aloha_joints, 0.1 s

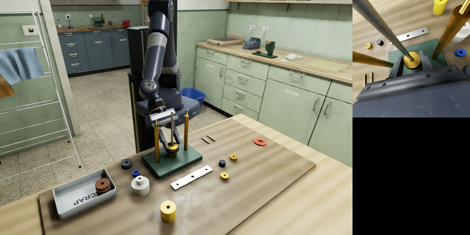R joints 58 30 105 73 32 75, 414 -348 906, 69 -15 -71, -21 -98 0, 43. Torso joints 436. Base. Camera 849 -804 1360, -59 65 -48, 73 68 1
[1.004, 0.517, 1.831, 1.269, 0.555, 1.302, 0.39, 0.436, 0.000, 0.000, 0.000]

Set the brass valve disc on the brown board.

[1.005, 0.461, 1.812, 1.160, 0.584, 1.431, 0.32, 0.436, 0.000, 0.000, 0.000]
